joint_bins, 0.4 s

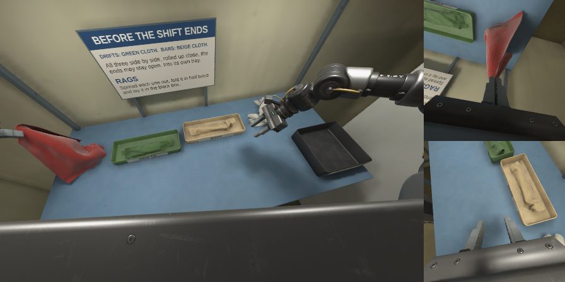R joints 94 52 -109 111 -44 15 56, 481 -209 181, -1 58 -82, 99 9 5, 43. L joints 114 98 -95 112 -79 -5 -66, 416 619 296, 52 4 -85, -17 98 -6, 2. Torso joints 838. Base. Head -3 57. Camera 119 -3 670, 54 -3 -84, -5 -100 0

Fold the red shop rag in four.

128 128 127 128 128 128 128 100 89 140 205 154 132 141 146 0 128 128 128 128 128 128
